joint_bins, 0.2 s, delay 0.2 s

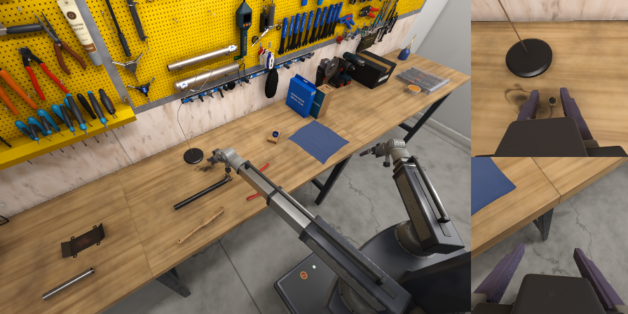R joints 40 9 9 0 -62 0, 457 -512 932, 36 -31 -88, -64 -77 1, 80. L joints 8 157 166 0 -47 0, 927 298 968, 68 10 -73, 15 -99 0, 34. Torso joints 652. Camera 189 589 1930, 54 -33 -78, -54 -84 -1

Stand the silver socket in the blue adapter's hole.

128 128 128 128 128 128 254 128 128 128 128 128 128 108 129
